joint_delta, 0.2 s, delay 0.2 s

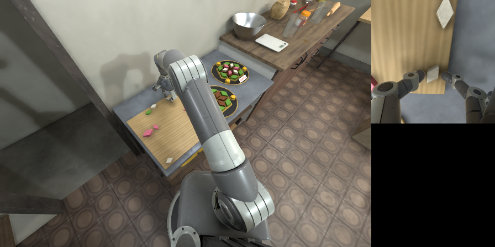R joints -32 58 -9 65 -9 67 -43, 686 326 36, 1 1 -100, 69 72 2, 33, tips 0 -29 176, 30 125 157, 0 27 178, -30 125 157. Torso joints 728. Camera 9 162 783, 53 4 -84, 7 -100 0

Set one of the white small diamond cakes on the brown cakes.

R500500500500500500500488t500506500i500500500m500494500r500500500
